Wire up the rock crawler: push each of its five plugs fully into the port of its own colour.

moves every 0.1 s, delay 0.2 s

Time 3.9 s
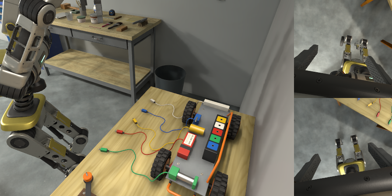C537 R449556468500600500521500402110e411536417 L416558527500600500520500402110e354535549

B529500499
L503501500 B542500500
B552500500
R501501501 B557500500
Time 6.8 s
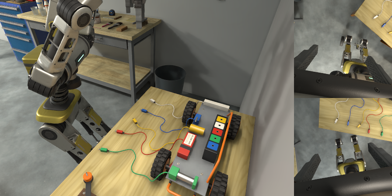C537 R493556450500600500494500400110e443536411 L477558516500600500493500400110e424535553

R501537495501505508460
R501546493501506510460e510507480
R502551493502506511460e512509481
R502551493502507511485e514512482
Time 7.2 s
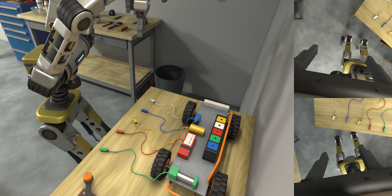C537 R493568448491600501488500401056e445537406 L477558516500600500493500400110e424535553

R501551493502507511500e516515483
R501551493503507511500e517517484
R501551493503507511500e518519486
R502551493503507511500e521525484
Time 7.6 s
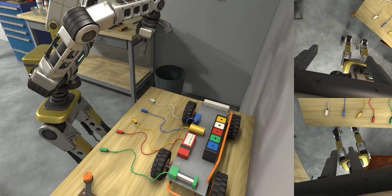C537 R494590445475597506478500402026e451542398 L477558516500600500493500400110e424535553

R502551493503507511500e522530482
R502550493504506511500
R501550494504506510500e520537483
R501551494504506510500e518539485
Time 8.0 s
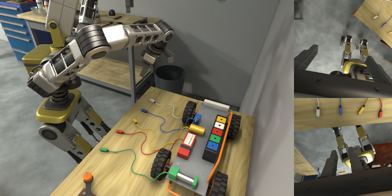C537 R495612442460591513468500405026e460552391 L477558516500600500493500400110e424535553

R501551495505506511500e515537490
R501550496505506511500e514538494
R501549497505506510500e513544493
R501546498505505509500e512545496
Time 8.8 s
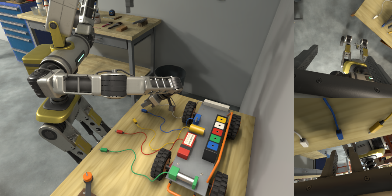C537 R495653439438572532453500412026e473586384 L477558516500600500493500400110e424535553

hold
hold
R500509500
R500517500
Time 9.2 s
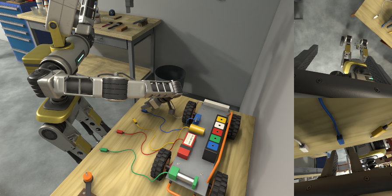C537 R495655439438571533453500412026e473590384 L477558516500600500493500400110e424535553

R500518500500499500500
R501513500
R500507500
hold
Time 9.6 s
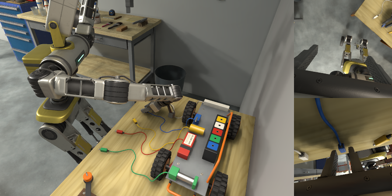C537 R495661439437571533453500412026e474593385 L477558516500600500493500400110e424535553

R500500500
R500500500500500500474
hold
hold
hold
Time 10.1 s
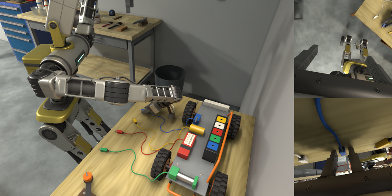C537 R495662439438571533453500412026e474594386 L477558516500600500493500400110e424535553

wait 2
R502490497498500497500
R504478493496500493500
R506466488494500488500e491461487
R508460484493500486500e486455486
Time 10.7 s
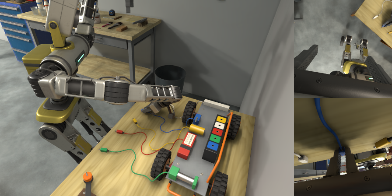C537 R496661439439572532453500411012e474593385 L477558516500600500493500400110e424535553

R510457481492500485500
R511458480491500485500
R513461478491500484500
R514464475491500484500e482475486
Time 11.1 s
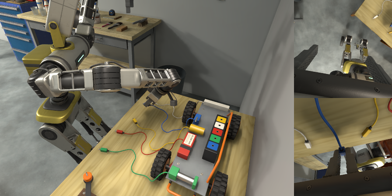C537 R499644432455586524453500412013e468575379 L477558516500600500493500400110e424535553

R516467472491500484500e483481486
R519470470491500485500e482481489
R521473467491500485500e484482492
R522477464491500484500e484486490
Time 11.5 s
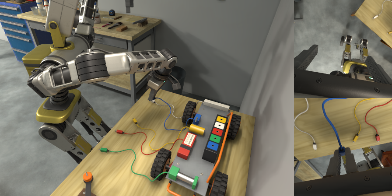C537 R505628422478597512453500412012e460563373 L477558516500600500493500400110e424535553

R524481461491500484500e487496485
R527484459491500484500e489501484
R529487456491500484500e489500486
R530489454491499484500e490503485
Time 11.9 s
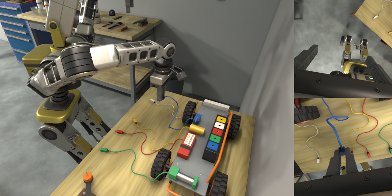C537 R515618406501600499453500412012e454558368 L477558516500600500493500400110e424535553

R530489453491500484500e492508484
R530490453491500484500
R530490454491500483500
R530490455491500483500e495511486
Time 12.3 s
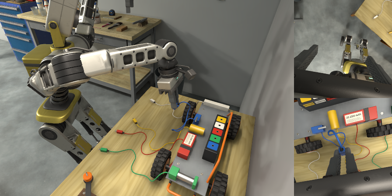C537 R528613387525596487453500412012e450560361 L477558516500600500493500400110e424535553

R531495456491500484500
R531503459492500485500
R529513468493500486500
R526521477494500488500
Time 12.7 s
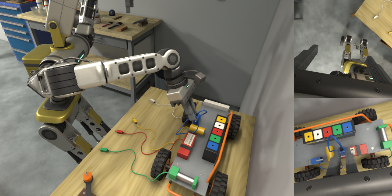C537 R540609369545586476453500412012e448564356 L477558516500600500493500400110e424535553

R521524485495500492500e508520497
R515521491497500494500e507519497
R508512496
hold
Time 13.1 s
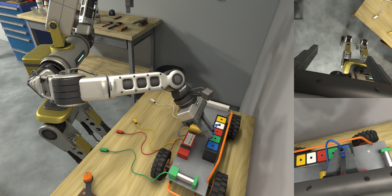C537 R553616356560573468453500411012e451571354 L477558516500600500493500400110e424535553

R500500501
hold
hold
R500503500
R499505500
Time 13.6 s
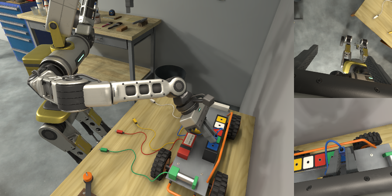C537 R555620355563571467453500412012e451574354 L477558516500600500493500400110e424535553

R499506500
R500506500
R500508500
R500510500500500501500
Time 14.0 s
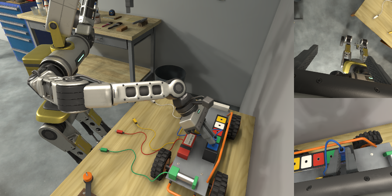C537 R555622355562571467453500412012e452575353 L477558516500600500493500400110e424535553

R500514500
R500518500501500503500
R499521500
R499525500502500504500
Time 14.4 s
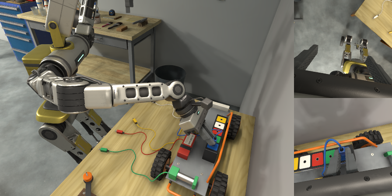C537 R555623355563570466453500412012e452575353 L477557516500600500493500400110e424535553

R499525500
R500524500
hold
hold
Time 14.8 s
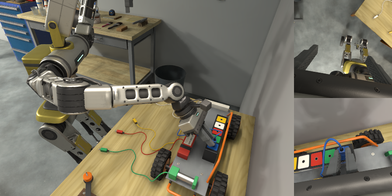C537 R555624355564569466453500412012e452576353 L476558516500600500493500400110e424535553

R500512500502499504500
R500504500501499503514
R500502500
R500501500500500501500
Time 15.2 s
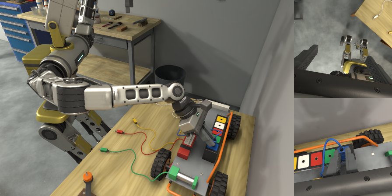C537 R555624355563570467454500411012e452576353 L477558516500600500493500400110e424535553

hold
R499497501
R493491504502500502500
R484484508503500505500
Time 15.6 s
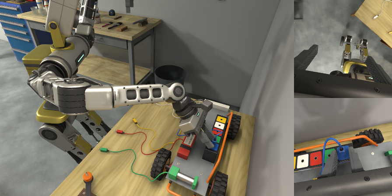C537 R555624355563571467454499411026e452576353 L477557516500600500493500400110e424535553

R472479513504499508500
R463478515506499511500
R456487514508498514500
R451498512508497516500e480493488
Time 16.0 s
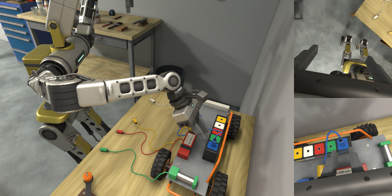C537 R548618358558576470454500411026e448573351 L477558516500600500493500400110e424535553

R449504511508496517500
R449505511508496517500
R450506511508496517500
R450506510508496517500
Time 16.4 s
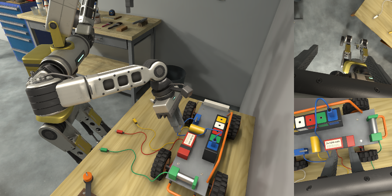C537 R525616364538591483459500409026e439570346 L477558516500600500493500400110e424535553

R449506510507496518500
R450506510507496518500e486502493
R452507510507496518500
R453509510506496518500
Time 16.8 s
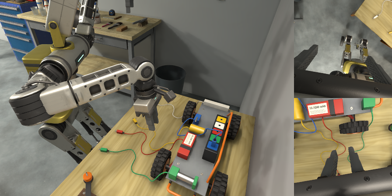C537 R503618368515599494464500407026e432572340 L477558516500600500493500400110e424535553

R456513509506497518500
R458516508506497518500
R461520507506496518500
R464522507505496518500e498508497
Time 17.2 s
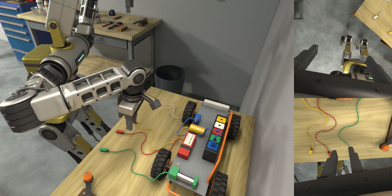C537 R486621372492600502469500405026e426575337 L477558516500600500493500400110e424535553

R467525506505497518500e500507498
R470528505505497518500
R473531504505497518500
R475533504505497518500
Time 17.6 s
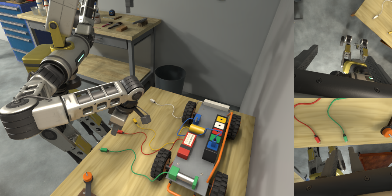C537 R470631374466594509474500403026e425579336 L477558516500600500493500400110e424535553

R478535503504497517500
R481535503503497516500
R486529502503497513500
R490522501502498509500
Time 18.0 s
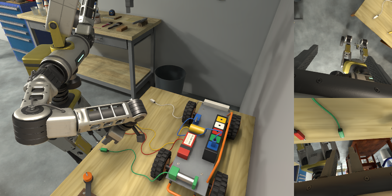C537 R458647376439579513479500402026e429584336 L477558516500600500493500400110e424535553

R495512500501499504500
hold
hold
hold
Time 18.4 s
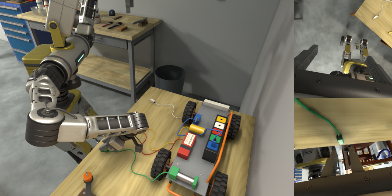C537 R454655376430571513482500402026e434588338 L477558516500600500493500400110e424535553

hold
R500509501
R500517501
R500518500
R500513500500501500500
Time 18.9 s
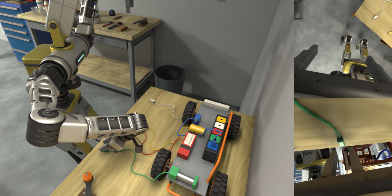C537 R454656377431571513482500402026e435588338 L477558516500600500493500400110e424535553

R500507500
R500502500500500500500
hold
R500500500500500500474
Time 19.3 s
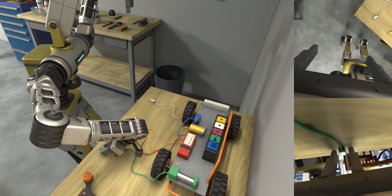C537 R454662377431571513481500402026e436590338 L477558516500600500493500400110e424535553

hold
hold
hold
hold
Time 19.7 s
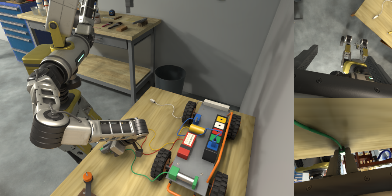C537 R454662377431571513481500402012e436590338 L477558516500600500493500400110e424535553

hold
R503489499499501496500
R507476498498501491500
R511464497497502487500
R515457495496503484500
R519453493496504483500
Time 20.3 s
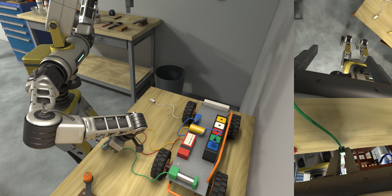C537 R456655376438577513480500402012e433589337 L477558516500600500493500400110e424535553

R521453492496504482500
R524454490495503482500
R527455488495503483500e494486501
R532457487495504483500e499485503
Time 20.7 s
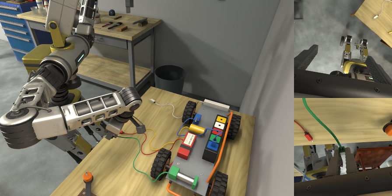C537 R465635373461592511475500403012e423585334 L477558516500600500493500400110e424535553

R535458485494504482500e502483505
R538461483494503482500
R541463482494503483500
R543465480494503484500
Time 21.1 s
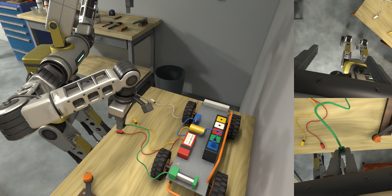C537 R479616367487599504469500405012e422578335 L477558516500600500493500400110e424535553

R544467479493504484500
R546469480493504483500
R549472482493503483500e516484513
R553479488493503483500e518486514
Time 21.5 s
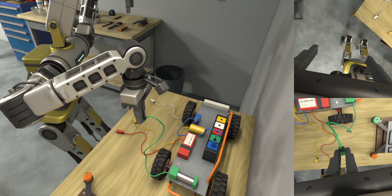C537 R498601359511599496464500407012e427572339 L477558516500600500493500400110e424535553

R557487494492504483500e522490516
R558499501492504483500e523496515
R557509508493503484500e524500515
R554517514493503486500
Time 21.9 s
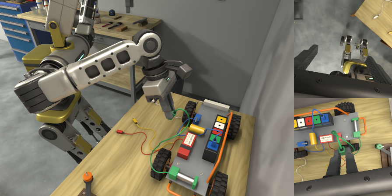C537 R518593354532594486460500408012e435566345 L477558516500600500493500400110e424535553

R551522517494503487500
R547526517494502488500
R543530514495502489500
R535535508495501491500
